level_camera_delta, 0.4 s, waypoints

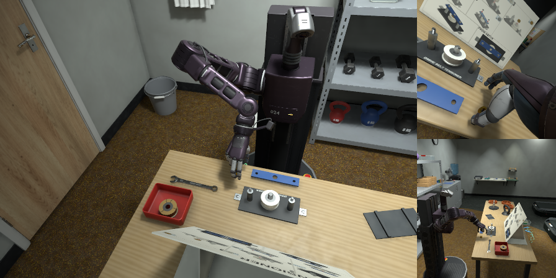R 56 725 575, 5 99 -9, -47 -6 -88, 65, tips 12 0 104, 20 78 106, 6 78 105, -8 34 55, -18 33 50. Base. Camera 771, -5 71 70, 100 8 0

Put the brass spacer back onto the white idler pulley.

R480510517509481506501t500499500i500501500m500500500r500500499l500500500 B500500500
